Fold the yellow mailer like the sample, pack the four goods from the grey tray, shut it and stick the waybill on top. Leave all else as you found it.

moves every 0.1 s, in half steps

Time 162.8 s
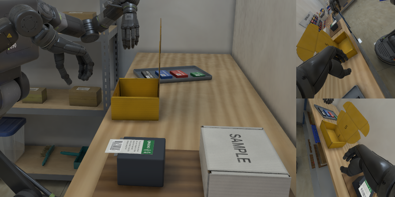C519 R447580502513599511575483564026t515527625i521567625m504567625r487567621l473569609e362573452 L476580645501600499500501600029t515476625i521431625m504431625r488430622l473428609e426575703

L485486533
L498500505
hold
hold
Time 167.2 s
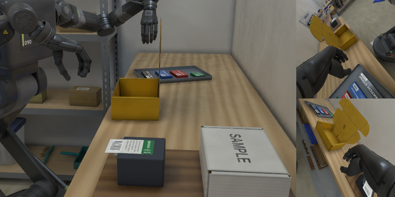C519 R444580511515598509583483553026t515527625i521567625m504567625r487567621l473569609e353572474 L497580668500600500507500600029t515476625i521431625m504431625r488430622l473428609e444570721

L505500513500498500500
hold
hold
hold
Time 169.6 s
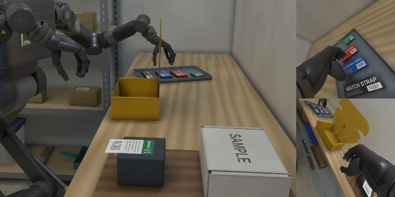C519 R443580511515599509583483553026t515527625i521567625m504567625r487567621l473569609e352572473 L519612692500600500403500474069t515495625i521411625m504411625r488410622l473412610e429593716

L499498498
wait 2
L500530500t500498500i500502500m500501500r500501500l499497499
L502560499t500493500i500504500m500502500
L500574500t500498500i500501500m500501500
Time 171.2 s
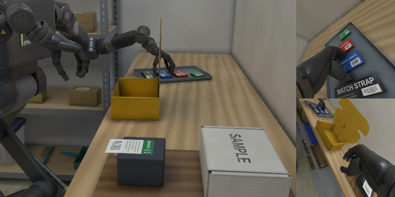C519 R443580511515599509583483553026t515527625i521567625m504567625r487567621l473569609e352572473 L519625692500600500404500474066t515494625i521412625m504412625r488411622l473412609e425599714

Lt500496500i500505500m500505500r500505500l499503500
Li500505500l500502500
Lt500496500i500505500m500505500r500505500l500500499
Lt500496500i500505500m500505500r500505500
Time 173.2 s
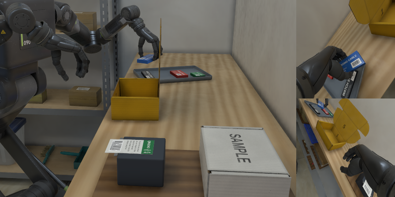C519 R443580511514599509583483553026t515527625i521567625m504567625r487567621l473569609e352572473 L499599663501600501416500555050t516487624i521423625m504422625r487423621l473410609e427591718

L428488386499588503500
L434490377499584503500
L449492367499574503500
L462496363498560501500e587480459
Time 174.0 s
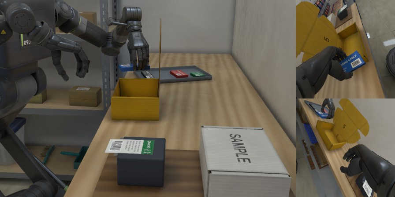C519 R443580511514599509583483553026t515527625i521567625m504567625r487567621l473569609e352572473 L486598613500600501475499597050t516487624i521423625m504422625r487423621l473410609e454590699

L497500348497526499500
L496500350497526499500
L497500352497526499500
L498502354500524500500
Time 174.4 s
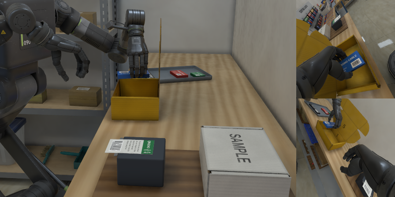C519 R443580511514599509583483553026t515527625i521567625m504567625r487567621l473569609e352572473 L486598585500600501492499600050t516487624i521423625m504422625r487423621l473410609e467593673

L505512368500522500500
L511522390497518499500
L511522432497512499500
hold
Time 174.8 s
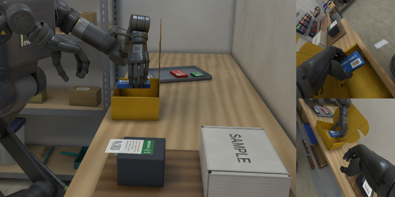C519 R443580510514599509583483553026t515527625i521567625m504567625r487567621l473569609e352572473 L487602566500600501504499600050t516487624i521423625m504422625r487423621l473410609e470592653

hold
hold
hold
hold
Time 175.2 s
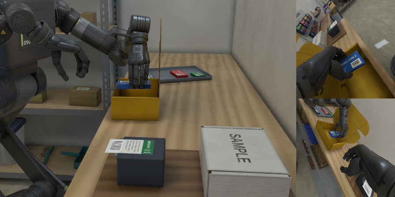C519 R443580511514599509583483553026t515527625i521567625m504567625r487567621l473569609e352572473 L488602566500600501503499600050t516487624i521423625m504422625r487423621l473410609e470592653

hold
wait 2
L498496505
hold
hold
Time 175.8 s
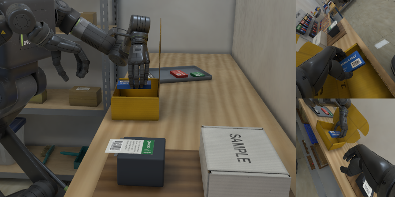C519 R443580511514599509583483553026t515527625i521567625m504567625r487567621l473569609e352572473 L487602566500600500503500600050t516487624i521423625m504422625r487423621l473410609e470592653

Lt499488499r501502500
hold
L501502504
L505526502
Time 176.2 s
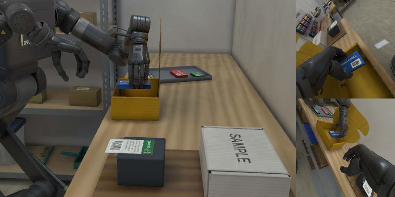C519 R443580511514599509583483553026t515527625i521567625m504567625r487567621l473569609e352572473 L488602566500600500503500600050t515488624i521423625m504422625r488422622l473410609e470592653

L509558501
L509586501
L505598502
L501588504
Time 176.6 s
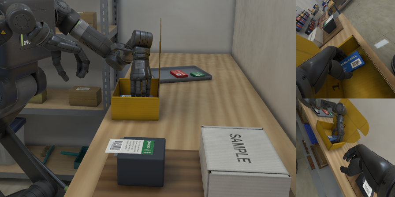C519 R443580511514599509583483553026t515527625i521567625m504567625r487567621l473569609e352572473 L489618566500600501503499600050t515488624i521423625m504422625r488422622l473410609e466598655

L499568503
L499536503
L499514503
hold
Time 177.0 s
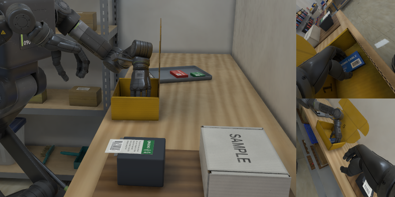C519 R443580511514599509583483553026t515527625i521567625m504567625r487567621l473569609e352572473 L489626566500600501503499600050t515488624i521423625m504422625r488422622l473410609e463601657

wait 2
Lt500493500i500503500m500502500r500501500
Lt500499500i500501500m500501500r500501500
Lt500501500i500499500m500499500r500499500l500499500
Lt500501500i500498500m500498500r500498500l500498499
Lt500501500i500498500m500497500r500497500l500497499
Lt500502500i500497500m500497500r500497500l500496499
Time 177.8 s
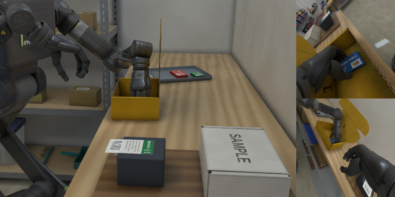C519 R443580511514599509583483553026t515527625i521567625m504567625r487567621l473569609e352572473 L489626566500600500503500600054t515490625i521420625m504420625r488420622l473410609e463601657

Lt500507500i500492500m500492500r500491500l499493497
Lt500505500i500492500
Lt500503500l499497499
Ll499499500
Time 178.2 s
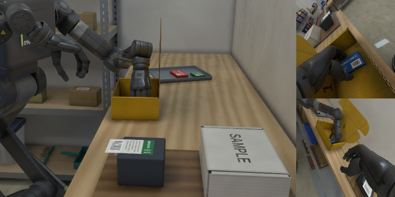C519 R443580511514599509583483553026t515527625i521567625m504567625r487567621l473569609e352572473 L489625566500600500503500600067t515495625i521412625m504413625r488412622l473406607e463601657

L499486503l500501500
L499458503l500502501
L499434503l500503501
L499422503
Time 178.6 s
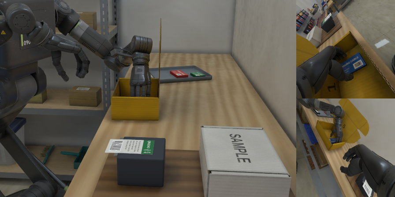C519 R443580511514599509583483553026t515527625i521567625m504567625r487567621l473569609e352572473 L489619566500600500503500600068t515495625i521412625m504412625r488412622l472407608e465599656

L499434503l500502501
L498458501
hold
L499498503
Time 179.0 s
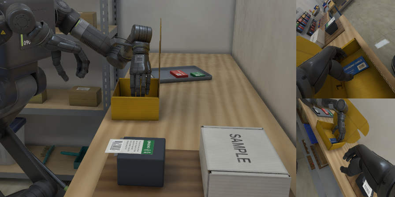C519 R443580511514599509583483553026t515527625i521567625m504567625r487567621l473569609e352572473 L489611566500600500503500600068t515495625i521412625m504412625r488412622l472409609e468596655

hold
L498494505t500502500i500497500m500497500r500497500l500498499
L489458521
L480420544500498500500
L482422585500494500500
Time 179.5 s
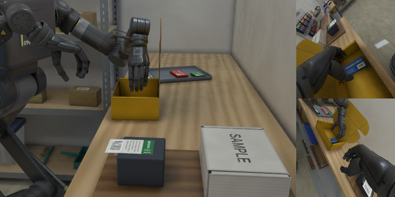C519 R443580511514599509583483553026t515527625i521567625m504567625r487567621l473569609e352572473 L487602570500600500503500600072t515497625i521409625m504410625r488409622l473410609e469594657

L490456623500492500500
L498488652500490500500e470508628
L503496659498490501500
L502498657501490502500
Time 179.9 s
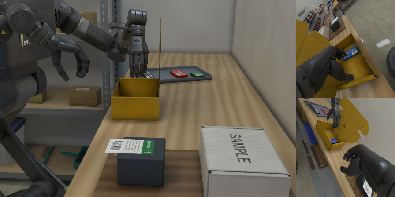C519 R443580511515599509583483553026t515527625i521567625m504567625r487567621l473569609e352572473 L486599597501600499496501600072t515497625i521409625m504409625r488409622l473411609e465593678

L503498654501490502500
L504498656503488501500
L508498655501486502500e417458635
L518498655500476500500e409452623
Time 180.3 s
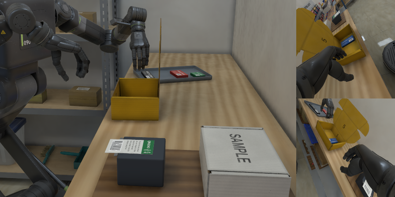C519 R443580511515599509583483553026t515527625i521567625m504567625r487567621l473569609e352572473 L487598626500600499487501599072t515497625i521409625m504409625r488409622l473411609e452588704

L535500649500462500500e407456602
L557504639502442499500e420472572
L577504627503424501500e439492542
L589506614503412501500
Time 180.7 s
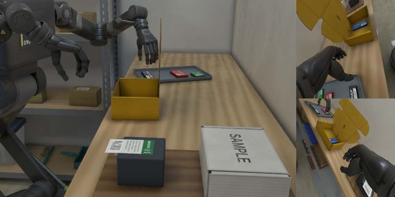C519 R443580511515599509583483553026t515527625i521567625m504567625r487567621l473569609e352572473 L498599652500600500451500587072t515497625i521409625m504410625r488409622l473411609e436582719

L595506608501408502500
L599508607500406500500
L599508607502404499500
L598506605502404499500
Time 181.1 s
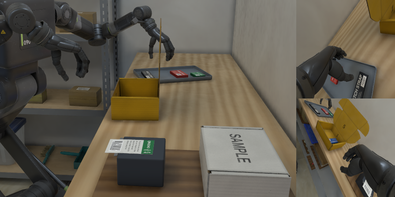C519 R443580511515599509583483553026t515527625i521567625m504567625r487567621l473569609e352572473 L516600672500600500410500543072t515497625i521409625m504409625r488409622l473411609e433582721

L597506603502406499500
L597508603502406499500
L594514600502408499500
L577542583501424497500
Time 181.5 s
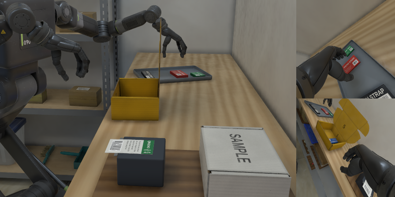C519 R443580511515599509583483553026t515527625i521567625m504567625r487567621l473569609e352572473 L533602692499600500401499486072t515497625i521409625m504409625r488409622l473411609e440578719

L555570557501446497500
L529566528502472499500
L512536510502488499500
L502508499
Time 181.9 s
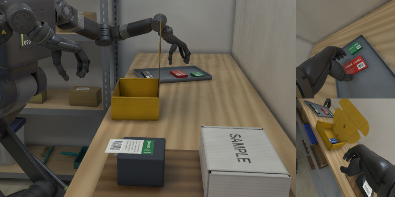C519 R443580511514599509583483553026t515527625i521567625m504567625r487567621l473569609e352572473 L539612697500600500405500468072t515497625i521409625m504409625r488409622l473411609e443582715

hold
hold
hold
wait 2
L499498498
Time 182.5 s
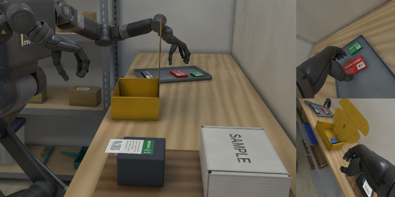C519 R443580511514599509583483553026t515527625i521567625m504567625r487567621l473569609e352572473 L539612697500600501405500468072t515497625i521409625m504409625r488409622l473411609e443582715

L501498496
hold
hold
hold
L504528499
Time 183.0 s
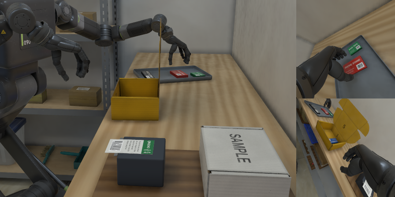C519 R443580511514599509583483553026t515527625i521567625m504567625r487567621l473569609e352572473 L539612697500600500405500468072t515497625i521409625m504409625r488409622l473411609e443582715

L508558497
L507574495
L504560499
L499536498
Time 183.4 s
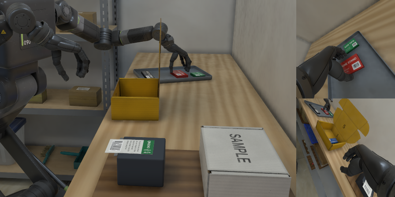C519 R443580511514599509583483553026t515527625i521567625m504567625r487567621l473569609e352572473 L540623696500600500405500468072t515497625i521409625m504409625r488409622l473411609e443587713

hold
L499500498
hold
hold
Lt500496500i500505500m500505500r500505500l499504500
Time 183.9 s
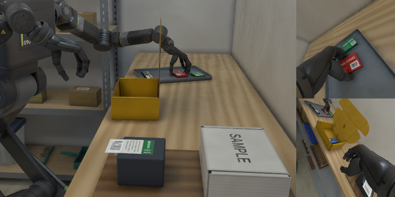C519 R443580511514599509583483553026t515527625i521567625m504567625r487567621l473569609e352572473 L540625696500600500405500468072t515497625i521409625m504409625r488409622l473411609e442588712

Ll499504500
Lt500496500i500505500m500505500l499502500
Lt500496500i500505500m500505500r499505500l499498499
Lt500496500i500505500m500505500r499505500l499497498
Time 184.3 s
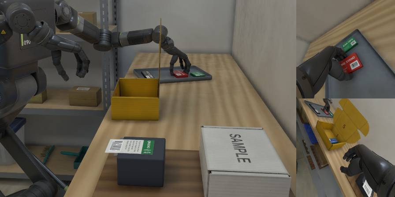C519 R443580511514599509583483553026t515527625i521567625m504567625r487567621l473569609e352572473 L540625696500600500405500468062t515492625i521415625m504415625r488414622l473418611e442588712

Lt500496500i500505500m500505500r500505500l499495498
Lt500496500i500505500m500505500r500505500l499492498
Lt500501500i500505500m500501500r500505500
Lt500499500i500501500r500505500
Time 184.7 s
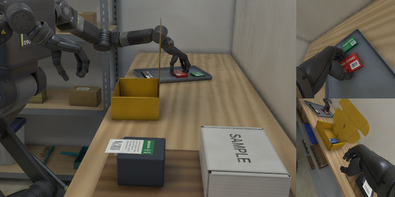C519 R443580511514599509583483553026t515527625i521567625m504567625r487567621l473569609e352572473 L540625696500600500405500468055t515491625i521420626m504420625r487420622l473412610e442588712

Lt500493500i500501500r500501500
Lt500487499i500503499m500502499
Lt500487499i500505499r500502499
L498474501i499507499m500504499
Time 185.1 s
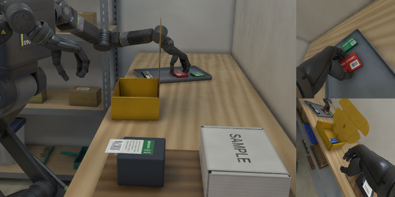C519 R443580511514599509583483553026t515527625i521567625m504567625r487567621l473569609e352572473 L540625696500600501405500468054t516489625i521420625m504420625r487420622l472410609e442588712

L497428499i499508500
L490390489499508498500
L473380474500520500500
L447404449500540500500
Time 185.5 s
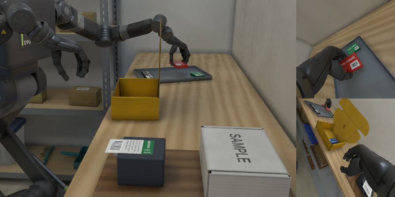C519 R443580511514599509583483553026t515527625i521567625m504567625r487567621l473569609e352572473 L538610694500600500404501473053t516489624i521421626m504421625r487421621l472410609e443582715

L419436425500560500500
L399466405498576501500
L391480395499584503500
L391486393501584502500
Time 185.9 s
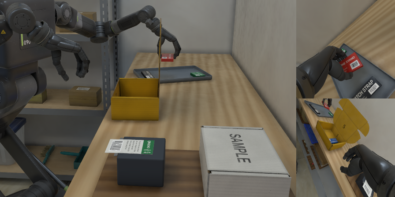C519 R443580511514599509583483553026t515527625i521567625m504567625r487567621l473569609e352572473 L522601678501600500401501517053t516490624i521421626m504421625r487421621l472410609e435579721

L391488395501584502500
L391490395498584501500
L391488395498584501500
L399490386498582501500
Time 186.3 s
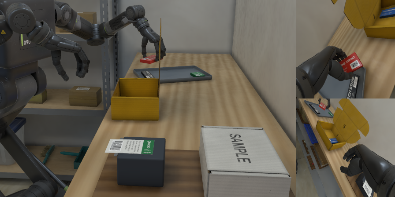C519 R443580511514599509583483553026t515527625i521567625m504567625r487567621l473569609e352572473 L502599659501600501424500565053t516490624i521421626m504421625r487421621l472410609e431583722

L410490377499578503500e540478492
L433494375499568503500e563474479
L459496381499552503500t499488499i501506499m500503500e577502455
L479500384498540501500e584532427
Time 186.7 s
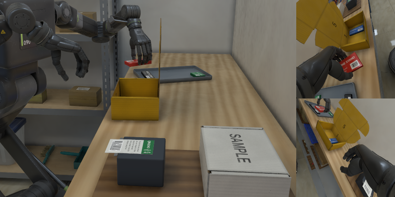C519 R443580511515599509583483553026t515527625i521567625m504567625r487567621l473569609e352572473 L488597637500600501460499592053t515490624i521421626m504421625r487421621l472410609e441579718

L490500374498536501500e591556394
L496500361498538501500e593556370
L498500349498538501500
L499502347498538501500
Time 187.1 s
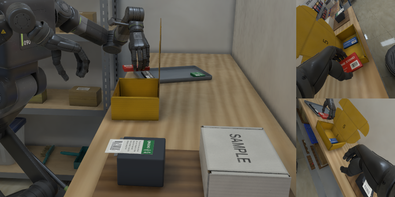C519 R443580511514599509583483553026t515527625i521567625m504567625r487567621l473569609e352572473 L487598612500600501483499599053t515489624i522421625m504421625r487421621l472410609e458589696

L505512362499534498500
L510522383499528498500
L511520426499518498500
L507510468
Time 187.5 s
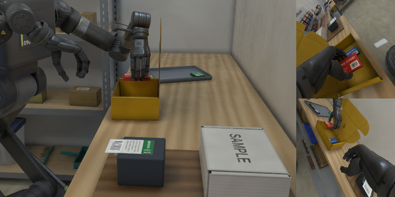C519 R443580511514599509583483553026t515527625i521567625m504567625r487567621l473569609e352572473 L488601588500600501503499600053t515489624i522421625m504421625r487421621l472410609e467592674

hold
L500500506498500501500
hold
L499498503
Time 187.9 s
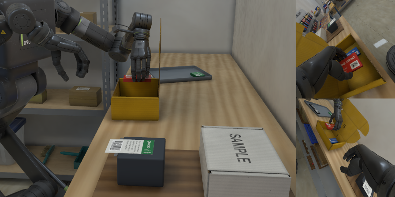C519 R443580511514599509583483553026t515527625i521567625m504567625r487567621l473569609e352572473 L489602588500600501504499600053t515489624i522421625m504421625r487421621l472410609e467592673

hold
L501510502
L504540505
L507572506
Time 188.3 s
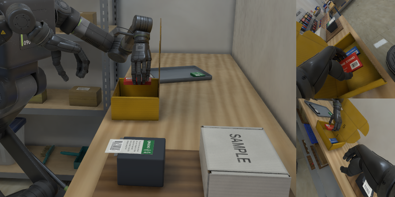C519 R443580511514599509583483553026t515527625i521567625m504567625r487567621l473569609e352572473 L489606588500600500504500600053t515489624i522421625m504421625r487421621l472410609e466593674

L504594505
L501594502
L499580503
L499554503
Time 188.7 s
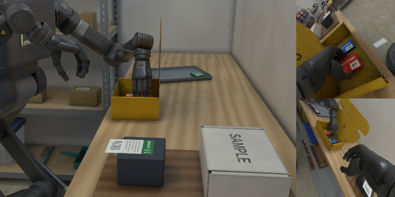C519 R443580511514599509583483553026t515527625i521567625m504567625r487567621l473569609e352572473 L490623588500600500504500600053t515489624i522421625m504421625r487421621l472410609e461599677

L499528503
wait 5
L499496503
hold
hold
hold
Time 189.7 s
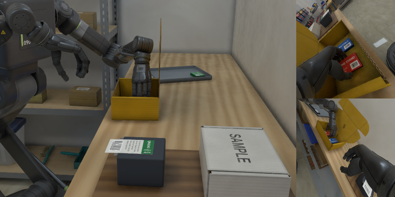C519 R443580511514599509583483553026t515527625i521567625m504567625r487567621l473569609e352572473 L490625588500600500504500600054t515490625i521421626m504420625r487421621l472410609e459600677

Lt499493500i499504500m500502500r500501500
Lt500499500i500501500m500501500r500501500
Lt500501500i500499500m500499500r500499500l500499500
Lt500501500i501498500m500498500r500498500l500498499
L499498503t500501500i500497500m500497500r500497500l500497499
Lt500502500i500497500m500497500r500497500l500496499
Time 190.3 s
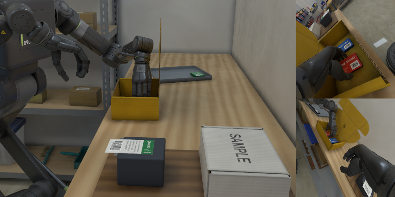C519 R443580511514599509583483553026t515527625i521567625m504567625r487567621l473569609e352572473 L490625589500600500504500600058t515492625i522418626m504418625r487419621l472409609e460600677

Lt500507500i500491500m500492500r500491500l500493497
Lt500505500l500495498
Lt500503500i500495500r500494500l500497499
Ll499499500
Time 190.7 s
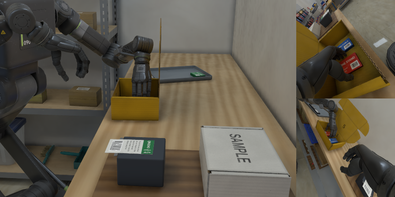C519 R443580511514599509583483553026t515527625i521567625m504567625r487567621l473569609e352572473 L490625589500600500504500600071t515497625i522410626m503411625r487410621l473404607e459600677

L499488503i499500500l500502501
L499462503l500503501
L500436500
L500422500t500499500
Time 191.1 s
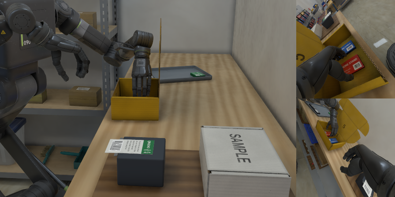C519 R443580511514599509583483553026t515527625i521567625m504567625r487567621l473569609e352572473 L490618589500600500504500600071t515497625i521410626m503411625r487410621l473408608e461598677

L498432501
L499458503l500501501
hold
Ll500501500
